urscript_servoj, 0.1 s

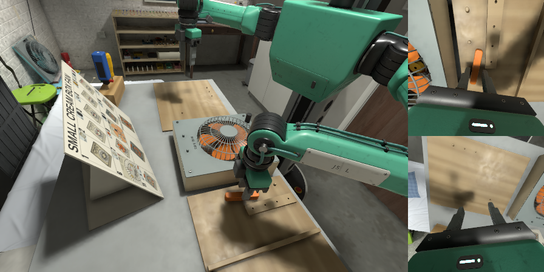R joints 92 69 -77 124 -82 101 -128, 453 -327 1016, 0 0 -100, -8 100 0, 58. L joints 77 42 -84 100 80 -89 27, 592 198 852, 0 0 -100, 51 86 0, 28. Torso joints 583. Base. Camera 882 344 1302, -48 -57 -66, -81 59 8
servoj([1.5977, 1.2033, -1.3511, 2.1707, -1.4269, 1.7672, -2.2366]) # right
rq_move(121) # right
servoj([1.3369, 0.7257, -1.4625, 1.7429, 1.3881, -1.5537, 0.4757]) # left
rq_move(189) # left
set_torso([0.583])
set_base([0.000, 0.000, 0.0000])

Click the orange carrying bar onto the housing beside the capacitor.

servoj([1.5868, 1.2053, -1.3523, 2.1735, -1.4370, 1.7593, -2.2376]) # right
servoj([1.3072, 0.7180, -1.4755, 1.7274, 1.3613, -1.5250, 0.4619]) # left
set_torso([0.587])
set_base([0.000, 0.000, -0.0001])
